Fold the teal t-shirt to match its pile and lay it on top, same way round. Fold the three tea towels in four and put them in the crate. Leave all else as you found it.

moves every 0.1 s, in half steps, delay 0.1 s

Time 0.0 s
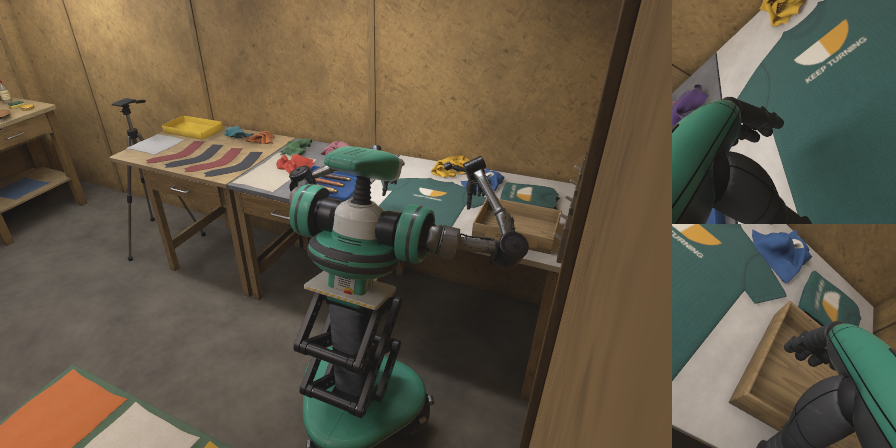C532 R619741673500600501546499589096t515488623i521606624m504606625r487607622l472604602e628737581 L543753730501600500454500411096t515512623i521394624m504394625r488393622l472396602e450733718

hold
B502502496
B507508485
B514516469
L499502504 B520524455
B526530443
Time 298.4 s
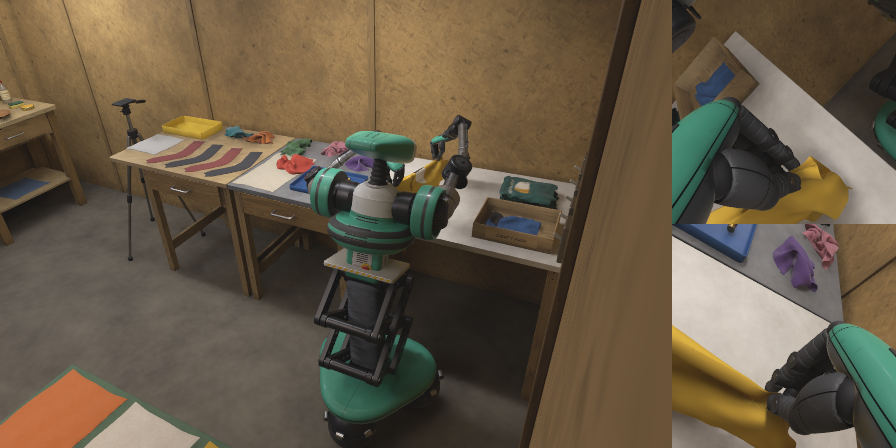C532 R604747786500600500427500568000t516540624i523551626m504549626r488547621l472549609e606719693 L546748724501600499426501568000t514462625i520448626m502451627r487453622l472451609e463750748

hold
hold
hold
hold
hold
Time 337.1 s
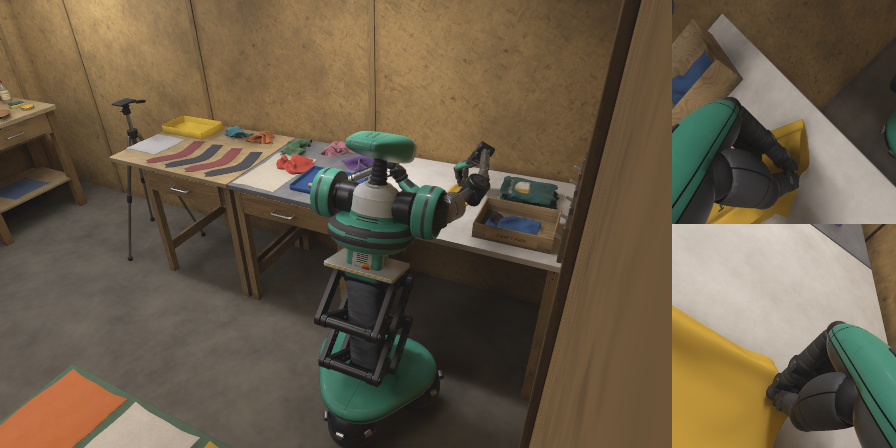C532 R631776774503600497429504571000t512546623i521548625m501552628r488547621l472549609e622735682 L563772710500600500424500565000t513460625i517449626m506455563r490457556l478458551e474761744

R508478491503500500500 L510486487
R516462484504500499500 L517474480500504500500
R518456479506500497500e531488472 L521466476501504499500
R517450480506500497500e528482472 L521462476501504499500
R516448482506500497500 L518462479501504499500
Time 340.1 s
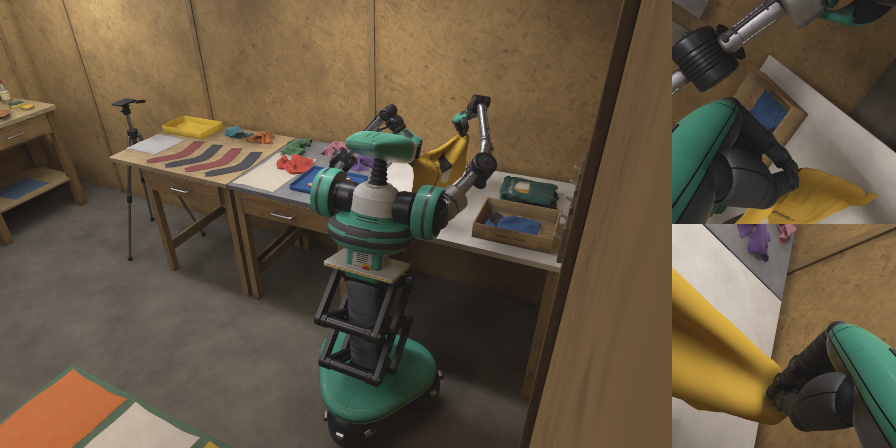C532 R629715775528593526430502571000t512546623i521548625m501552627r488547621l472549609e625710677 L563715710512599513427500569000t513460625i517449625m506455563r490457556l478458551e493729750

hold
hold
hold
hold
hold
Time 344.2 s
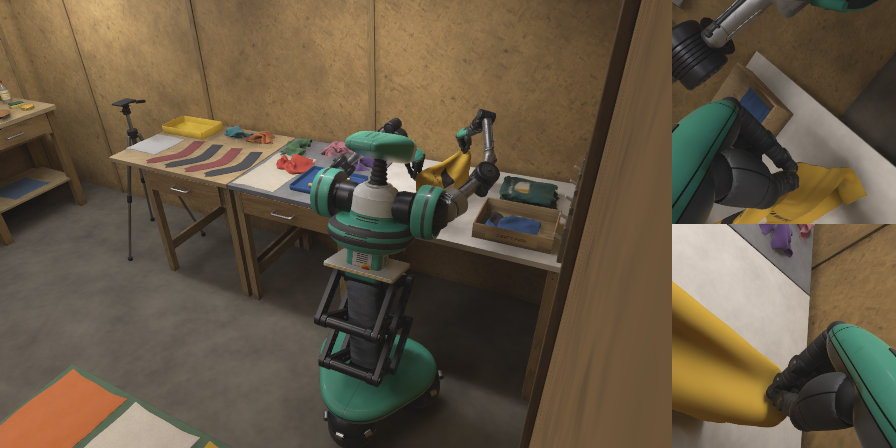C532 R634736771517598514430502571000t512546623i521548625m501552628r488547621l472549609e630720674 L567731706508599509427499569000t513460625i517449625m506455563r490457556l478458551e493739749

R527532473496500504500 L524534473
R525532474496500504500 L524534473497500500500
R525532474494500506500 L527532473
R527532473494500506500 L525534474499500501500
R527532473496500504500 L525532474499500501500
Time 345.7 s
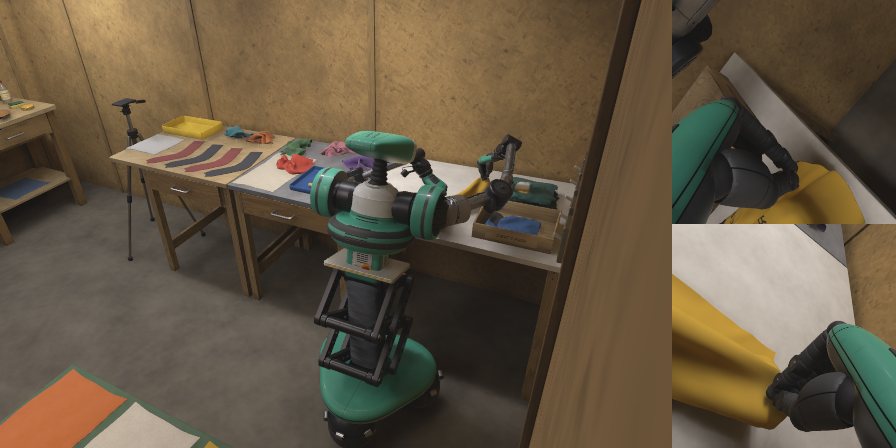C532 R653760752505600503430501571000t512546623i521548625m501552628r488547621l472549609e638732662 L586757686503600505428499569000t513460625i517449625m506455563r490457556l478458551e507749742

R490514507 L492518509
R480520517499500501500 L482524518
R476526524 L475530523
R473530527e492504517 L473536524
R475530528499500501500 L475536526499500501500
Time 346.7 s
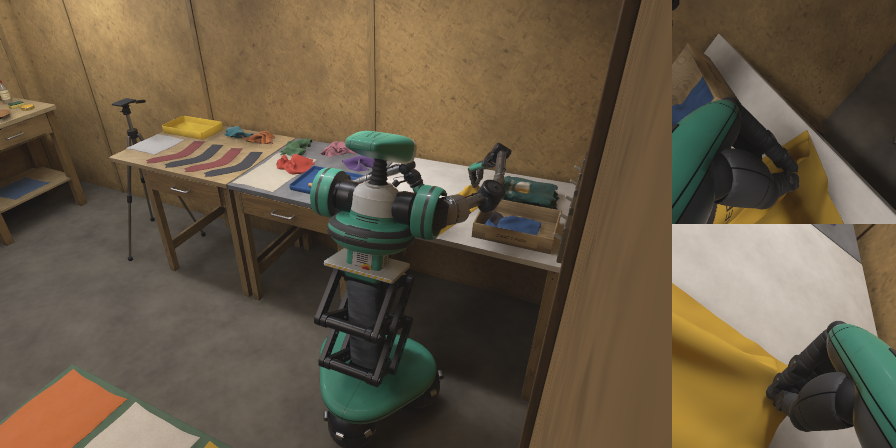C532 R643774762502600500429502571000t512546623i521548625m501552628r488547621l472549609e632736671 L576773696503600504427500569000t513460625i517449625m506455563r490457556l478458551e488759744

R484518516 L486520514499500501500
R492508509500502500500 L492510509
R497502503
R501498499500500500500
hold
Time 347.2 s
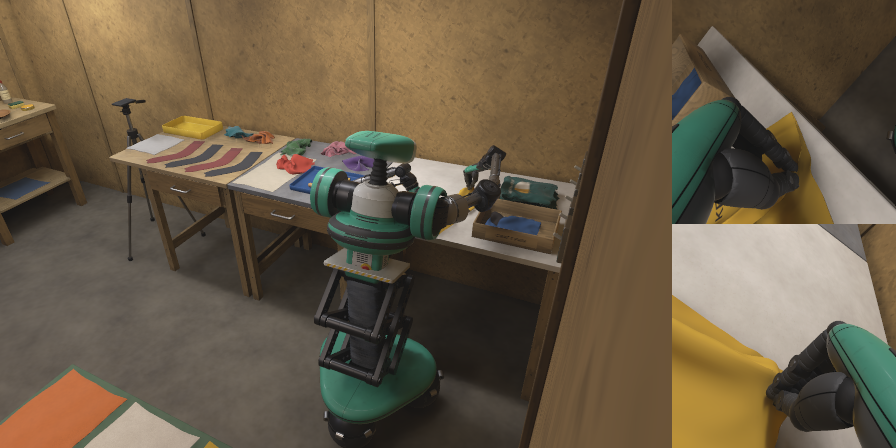C532 R640777765501600499430502571000t512546623i521548625m501552628r488547621l472549609e631737673 L573776699502600503428500569000t513460625i517449625m506455563r490457556l478458551e484761744

hold
R494498506 L494498503
R490496510 L487498507
R486494517 L482498513
R484496518 L479498516
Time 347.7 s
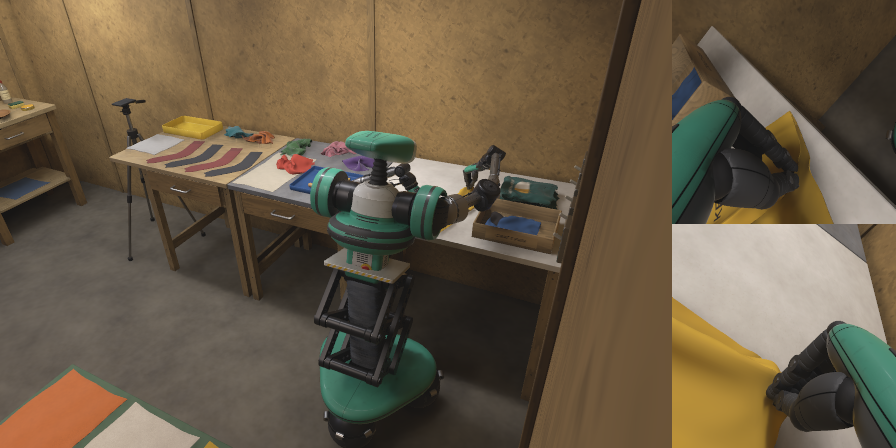C532 R639777766501600499430501571000t512546623i521548625m501552628r488547621l472549609e629736675 L572776700502600503428500569000t513460625i517449625m506455563r490457556l478458551e482761744

R484500516 L480502514
R489508511 L483508511
R492518509 L487518507e479500501
R492526506 L492526506
R494526503 L494526503
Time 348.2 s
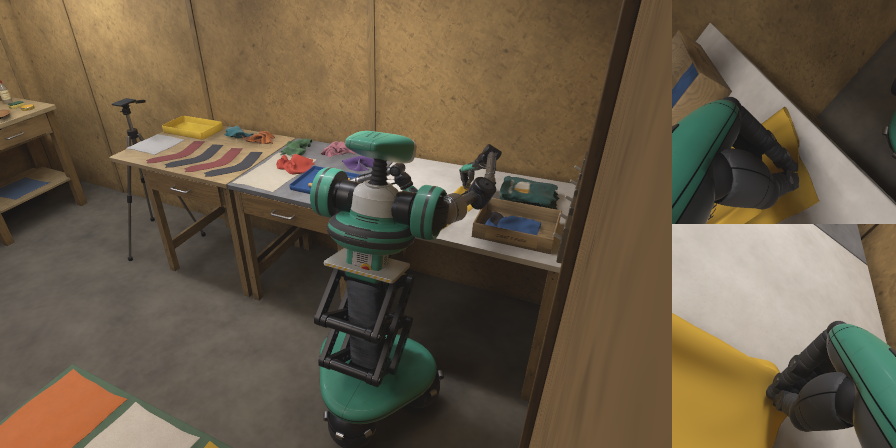C532 R636779770501600499430502571000t512546623i521548625m501552628r488547621l472549609e627737678 L567779703502600503428500569000t513460625i517449625m506455563r490457556l478458551e476761744

R499522501 L496522501
R500512500 L499512499
L500504500
L500500500
hold
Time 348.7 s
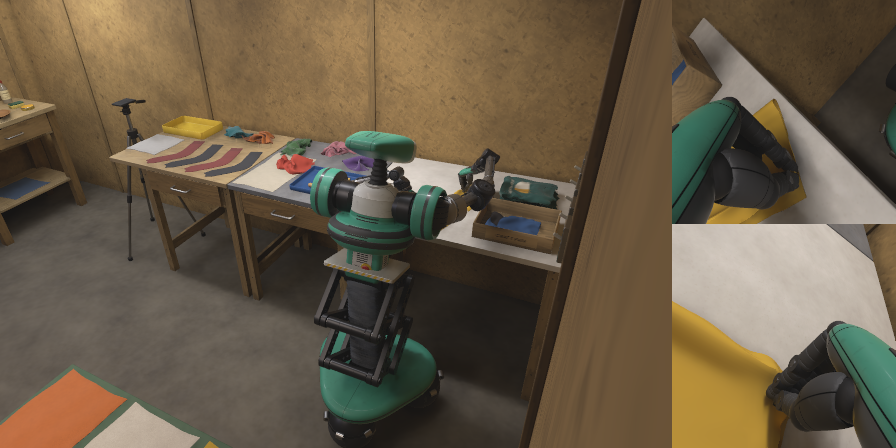C532 R636783770501600499430501571000t512546623i521548625m501552628r488547621l472549609e626739678 L567783703502600503428500569000t513460625i517449625m506455563r490457556l478458551e475762744

hold
R503494497 L503494497
R506488494 L506488494
R510484490 L510484490
R511486486 L511486489
R511490486 L511492489
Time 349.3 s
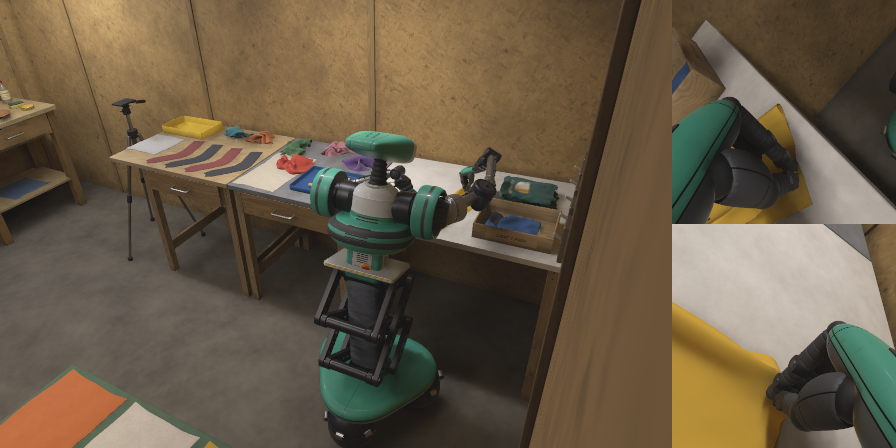C532 R637780768501600499430502571000t512546623i521548625m501552628r488547621l472549609e628738676 L569780702502600503427500569000t513460625i517449625m506455563r490457556l478458551e478762744

R511496486 L508498489
R510506490 L506506491
R508516491 L506512494
R507518493 L504516496
R506516494 L504516496
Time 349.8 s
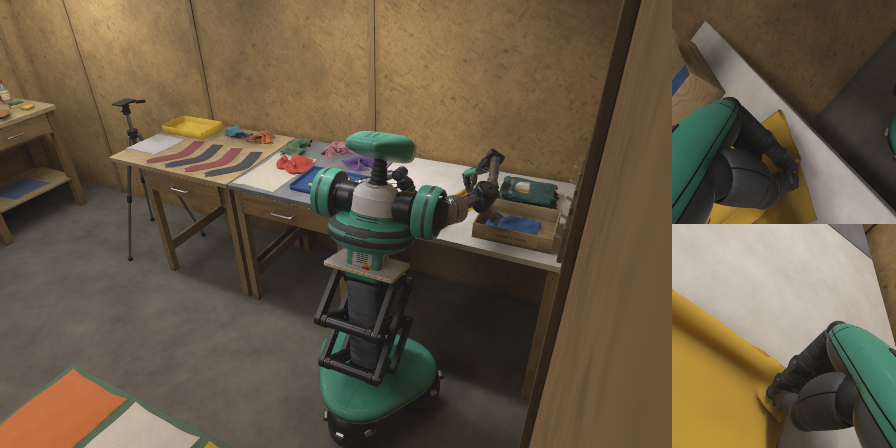C532 R640782766501600499430501571000t512546623i521548625m501552628r488547621l472549609e629740674 L570782700502600503428500569000t513460625i517449625m506455563r490457556l478458551e480763744

R503508497
hold
L499500499
hold
hold
hold
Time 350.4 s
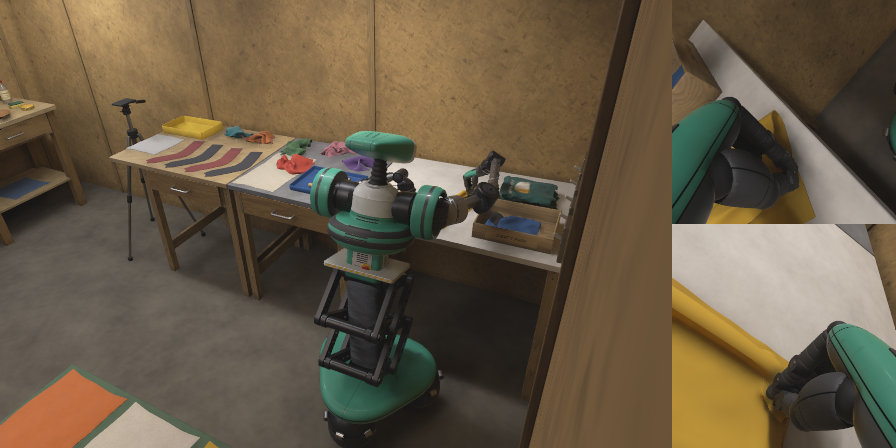C532 R640784765501600499430501571000t512546623i521548625m501552628r488547621l472549609e630740674 L571783700502600503428500569000t513460625i517449625m506455563r490457556l478458551e480763743

hold
R500490497 L503490497
R501478496 L506478494
R506462491 L511464489
R508456489 L514458486
R513454484e513476490 L518454484
R514458483 L521456482
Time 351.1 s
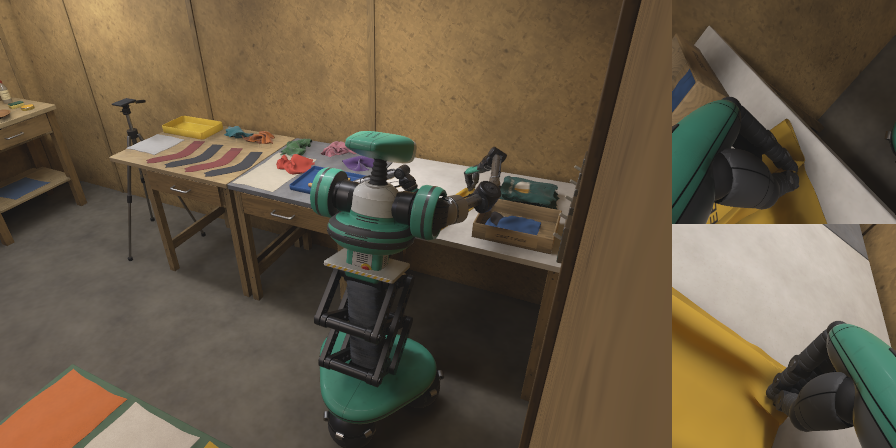C532 R641776764501600499430501571000t512546623i521548625m501552628r488547621l472549609e632737672 L573776697502600503428500569000t513460625i517449625m506455563r490457556l478458551e486760744

R517460483 L521458479
R517464480 L523460477
R520466477 L524462476
R524468473500500497500 L525464472
R528472469 L527466470501500499500
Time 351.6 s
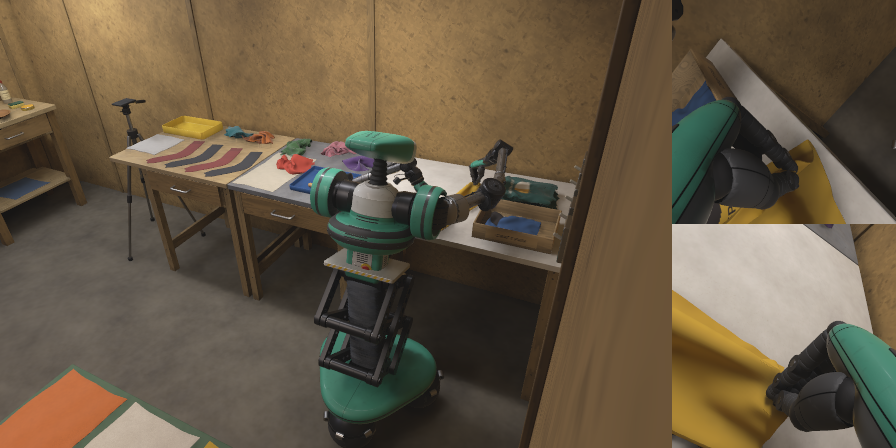C532 R646767759501600499430502571000t512546623i521548625m501552628r488547621l472549609e635733668 L579766692502600503428500569000t513460625i517449625m506455563r490457556l478458551e497755744

R528474469503500497500 L527468470
R524480473 L524476476503500497500
R520488480501500499500 L517484480
R506498494 L504496493
R494506509 L493508507
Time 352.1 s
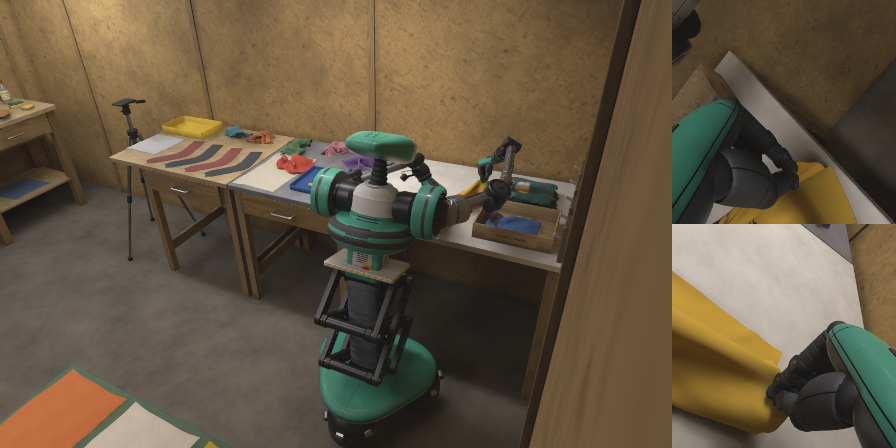C532 R653762752503600501430502571000t512546623i521548625m501552628r488546621l472549609e637732664 L585760686503600504428499569000t513460625i517449625m506455563r490457556l478458551e505751742

R483516520 L483518517
R479522524499500501500 L477524523
R477526526 L475528526
R477526526499500501500 L475530526
R475526526 L475528523499500501500
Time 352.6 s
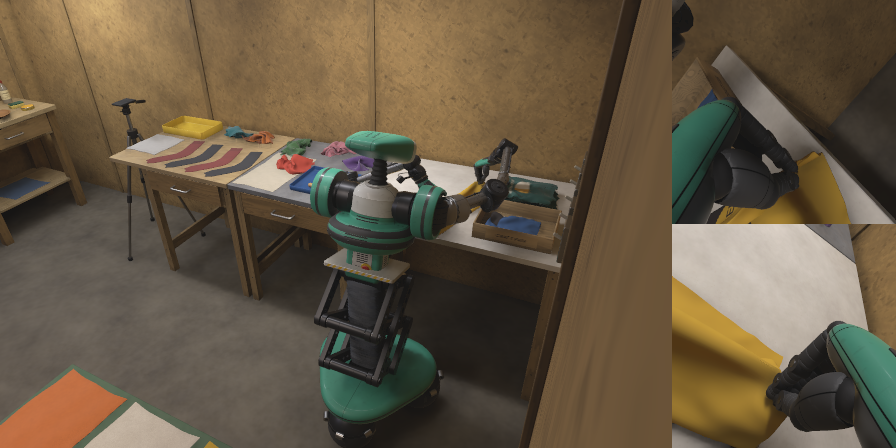C532 R648767757503600500430502571000t512546623i521548625m501552628r488547621l472549609e634734668 L580765691504600504428500569000t513460625i517449625m506455563r490457556l478458551e496755744

R476524524499500501500 L475528523
R477524526 L476528524499500501500
R479524524 L477528523
R482522518 L482524518499500501500
R487516513 L486518514
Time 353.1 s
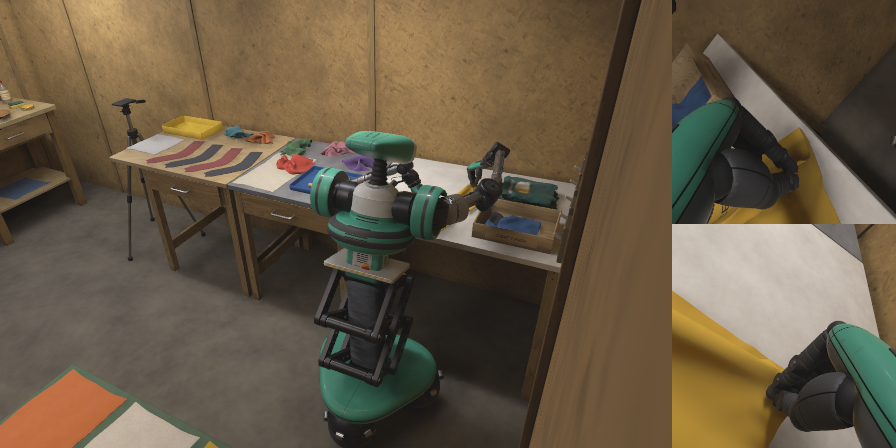C532 R642774764502600499430502571000t512546623i521548625m501552628r488547621l472549609e631736673 L574773697503600503427500569000t513460625i517449625m506455563r490457556l478458551e487759744

R493508507
hold
hold
L500500500
R500498500499500501500
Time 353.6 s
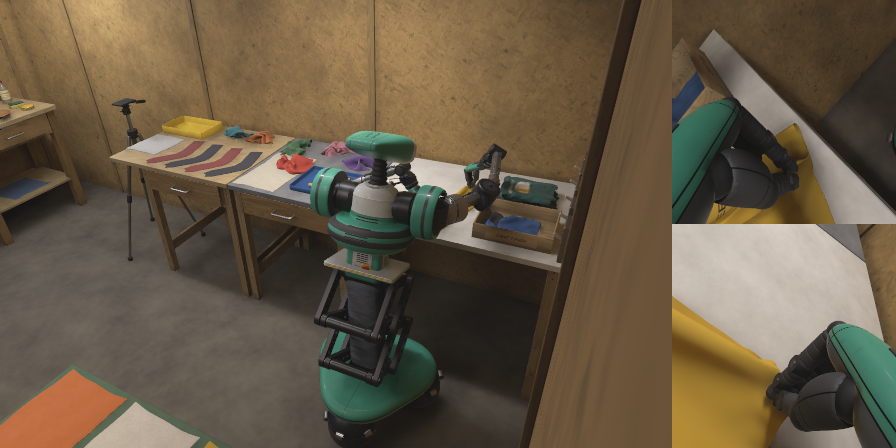C532 R641775765502600499430502571000t512546623i521548625m501552628r488547621l472549609e630737674 L573774698503600503428500569000t513460625i517449625m506455563r490457556l478458551e485760744

hold
hold
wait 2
R497500500t506522489i498486493m504490494r499503501l499502501 L496500501t505472487i505526487m500500501r500500501
R494500503t504501498i500504500m502504498r499514502l497512502 L493500504t503493496i501505497m500501505r500501504l501502502
R493500507t503477502i501526503m502522499r498527502l498525501 L493498507t502519500i499481501m500502508r500502509l501503505
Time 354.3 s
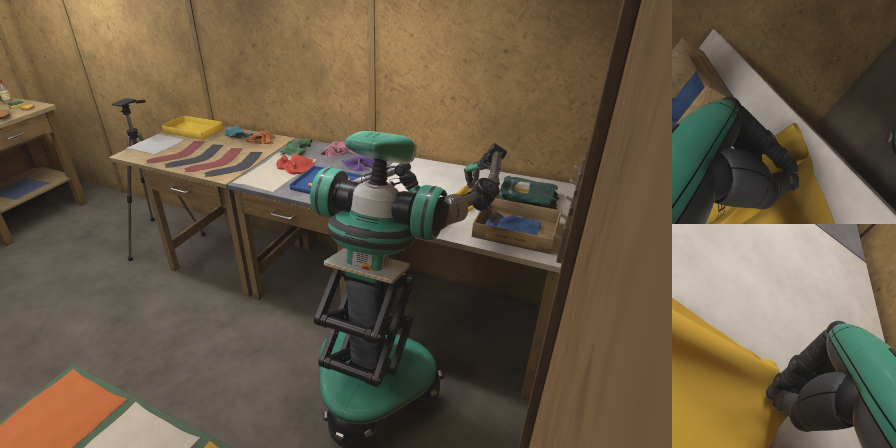C532 R641775765501600498430502571000t513546623i522548625m502553628r487548622l472550610e629736675 L572775698502600503428500569000t513460625i517449625m506455563r490457556l478458551e484760744

R493498507t502471502i500528501m501522498r500532501l500526500 L493498507t502524500i498473501m500500506r500501506l501502508
R493498507t501468502i499522500m502519499r501521499 L493500507t502529500i498472500m500500506l500501506
R493498507t500482500i499513498m501512499r502510498l501509499 L493500507t501515500i499483499m500500504r500500502
R493500507t499492500l502507499 L493498507t500505500r500500502
R493496507t500498500r500501499 L494496506i500499500l500500501
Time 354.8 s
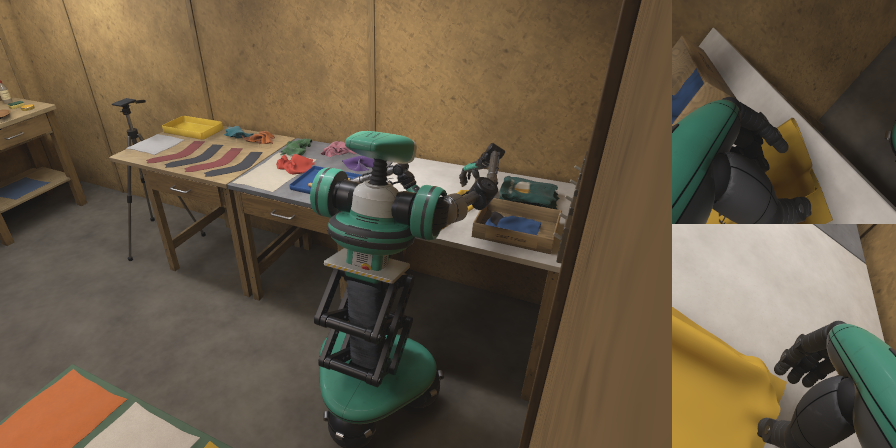C532 R639775767501600498430502571049t515514624i521578626m504578626r488580622l471579610e628736677 L571775700503600503427500569034t515488625i515420625m506457573r490459564l478461559e482760745

R496480504l501503499 L494480503t500499500m500500501r500500501
R497460500e503476500 L497462500r500501501
R499448499 L499448501
R499450496500502500500 L497444503500498500500
R496460493500508500500 L492448509499494501500
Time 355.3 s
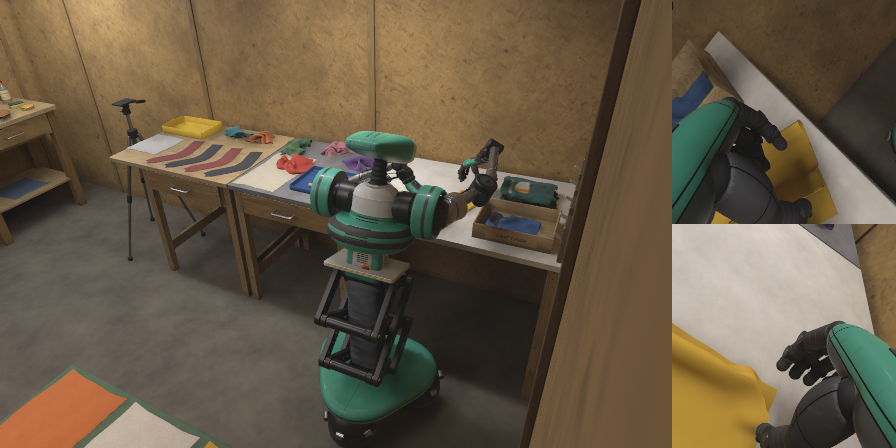C532 R638768768501600498430502571053t515513624i521580625m504581625r487581621l472582609e628731677 L570767701503600503427500569033t515487625i515420626m506457574r490460566l478461560e484756746

R491468486500514500500 L484456516499490501500
R489476477501522501500 L476466524499486501500
R484478473501526501500 L469468531499482501500
R482482468501532501500 L462470538499478501500e451480510
R479484465499534501500 L458474543499476501500
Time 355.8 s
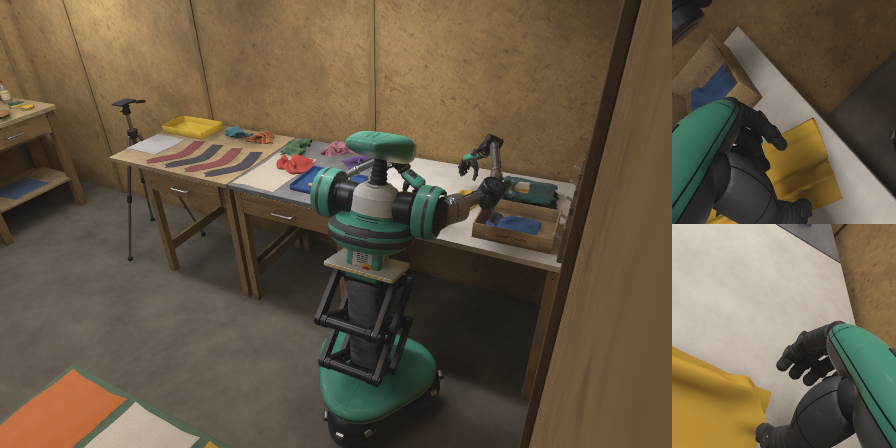C532 R635761763501600499443501582053t515513624i521580625m504581625r487581621l472583609e637733665 L564757707502600501420500560033t515487625i515420626m506457574r490460566l478461560e478751748

R476486462500536503500 L455478545499474501500
R476488462500538503500 L453478547497474503500
R477492463501538501500 L455480548497474503500
R479492465500538500500e518488448 L455482548499474501500
R479496468499536501500e514488458 L458482545500474503500
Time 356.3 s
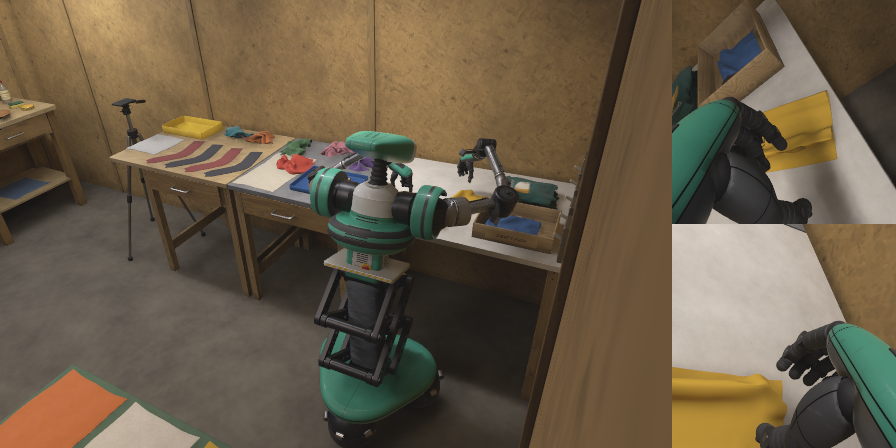C532 R630758754500600500472500596053t515513624i521580625m504581625r487581621l472583609e643733649 L553751718501600500408501540033t515487625i515420626m506457574r490460566l478461560e462749748

R480496472500532503500 L459482541501476501500
R480500475499530501500 L463484540500476500500
R483498475500530500500 L465484538500476500500
R482498476500530500500 L465484538500478500500
R483500477500528500500 L465484538501478499500
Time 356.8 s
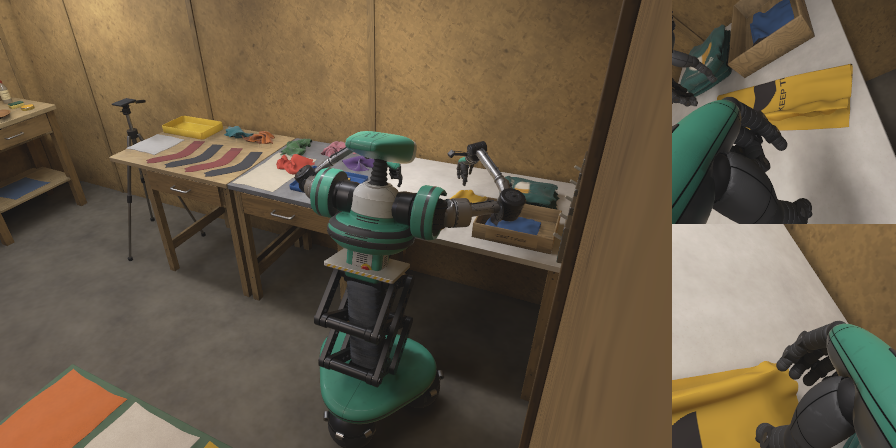C532 R625758747500600501501499600053t515513624i521580625m504581625r487581621l472583609e645732642 L543747729501600500402501519033t515487625i515420626m506457574r490460566l478461560e449746745

R483500477499528501500 L465486538500476497500
R482500479499530501500 L463486540500476497500
R480502480500530500500 L463486540501476496500
R482502479499530499500 L463484540501476496500
R482504479499528499500 L465486538501474496500
